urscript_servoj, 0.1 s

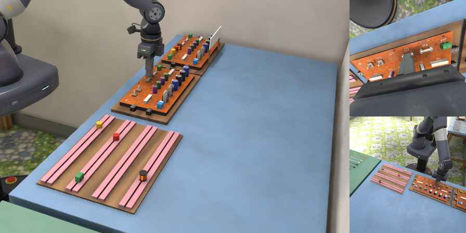R joints -51 51 81 0 49 40, 370 384 49, 0 -1 -100, -20 98 -1, 0. Torso joints 514. Base. Camera 1107 -740 696, -41 75 -52, 85 52 6
servoj([-0.8917, 0.8817, 1.4140, -0.0016, 0.8531, 0.6956])
rq_move(255)
set_torso([0.514])
set_base([0.000, 0.000, 0.0000])

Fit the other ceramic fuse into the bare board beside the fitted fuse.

servoj([-0.8918, 0.8840, 1.4149, -0.0015, 0.8496, 0.6957])
